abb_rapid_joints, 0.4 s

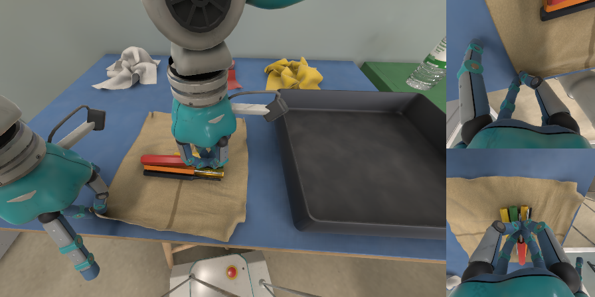R joints 73 20 -88 103 70 -78 -22, 316 -11 44, -1 0 -100, -54 84 1, 0, tips 0 -6 121, 6 0 122, 0 7 122, -6 0 122. L joints 60 47 -92 129 -123 76 26, 265 168 23, -1 0 -100, 28 -96 0, 0, tips 0 6 126, 76 0 122, 0 -7 128, -84 0 118. Torso joints 491. Base. Head -9 52. Camera 151 -11 278, 61 -9 -79, -15 -99 0
T_ROB_R: MoveAbsJ [72.9,19.8,-88.2,103.5,70.4,-77.9,-22.3], vmax, fine, tool0;
T_ROB_R: g_MoveTo 0.0;
T_ROB_R: Set_thumb [0.0,-5.9,121.2];
T_ROB_R: Set_index [5.6,0.0,122.0];
T_ROB_R: Set_middle [0.0,6.7,121.8];
T_ROB_R: Set_ring [-6.2,0.0,121.9];
T_ROB_L: MoveAbsJ [60.5,46.9,-91.8,129.3,-123.4,76.5,25.7], vmax, fine, tool0;
T_ROB_L: g_MoveTo 0.0;
T_ROB_L: Set_thumb [0.0,5.6,125.8];
T_ROB_L: Set_index [75.9,0.0,121.9];
T_ROB_L: Set_middle [0.0,-6.6,127.7];
T_ROB_L: Set_ring [-83.9,0.0,118.3];
Set_torso [491.5];
Set_base [0.0,0.0,0.0];
Set_head [-8.6,51.7];

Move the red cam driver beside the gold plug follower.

T_ROB_R: MoveAbsJ [73.1,20.1,-87.9,102.7,71.0,-77.9,-23.0], vmax, fine, tool0;
T_ROB_R: Set_thumb [0.0,12.1,108.0];
T_ROB_R: Set_index [-22.3,0.0,98.7];
T_ROB_R: Set_middle [0.0,-20.4,99.6];
T_ROB_R: Set_ring [22.0,0.0,98.6];
T_ROB_L: Set_thumb [0.0,-14.8,113.3];
T_ROB_L: Set_index [76.1,0.0,121.9];
T_ROB_L: Set_middle [0.0,22.6,109.4];
T_ROB_L: Set_ring [-84.3,0.0,118.3];
Set_base [0.1,0.0,0.0];
